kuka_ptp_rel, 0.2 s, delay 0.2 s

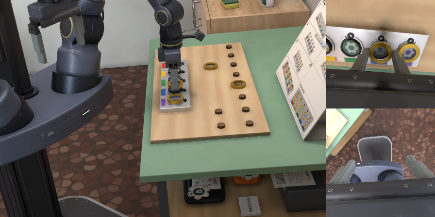R joints 79 -35 84 97 14 89 3, 335 -101 1133, 0 0 -100, 0 -100 0, 110. L joints -8 17 -30 126 -19 33 34, 330 311 862, 0 0 -100, 62 -79 0, 49. Torso joints 487. Camera 1263 -812 1583, -58 65 -49, 78 62 -9

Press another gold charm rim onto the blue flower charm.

L: PTP_REL {A1 -0.08, A2 0.04, A3 -0.01, A4 0.14, A5 -0.05, A6 -0.14, A7 0.15}
L: GRIP(38.7)
